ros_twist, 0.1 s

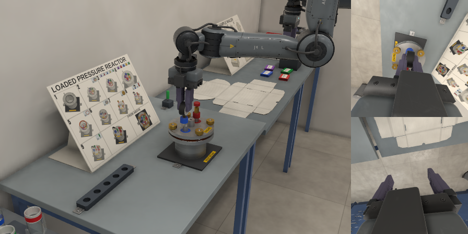R 200 -270 1099, 0 0 -100, 0 -100 0, 94. L 365 374 1023, 0 1 -100, 100 1 0, 17. Base. Camera -117 1363 1510, 42 -80 -43, -88 -47 1

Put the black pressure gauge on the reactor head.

right_twist: {linear: {x: 0.000, y: 0.000, z: 0.000}, angular: {x: 0.00, y: 0.00, z: 0.00}}
right_gripper: {position: 0.094}
left_twist: {linear: {x: 0.009, y: -0.040, z: -0.001}, angular: {x: 0.00, y: 0.00, z: 0.00}}
left_gripper: {position: 0.000}
cmd_vel: {linear: {x: 0.000, y: 0.000}, angular: {z: 0.00}}
